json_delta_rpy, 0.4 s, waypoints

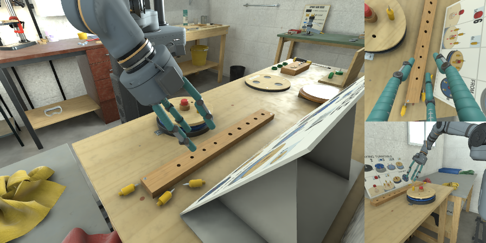R 646 -223 950, 22 46 -86, 48 72 51, 62. Base. Camera 911 -472 1213, -66 52 -54, 63 77 -3

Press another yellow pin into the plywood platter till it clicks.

{"arm": {"position": {"x": 51.8, "y": -37.2, "z": -23.6}, "rotation": {"roll": -20.8, "pitch": 3.1, "yaw": -2.0}}, "base": {"forward": 0.0, "left": 0.1, "turn_left": 0.0}}
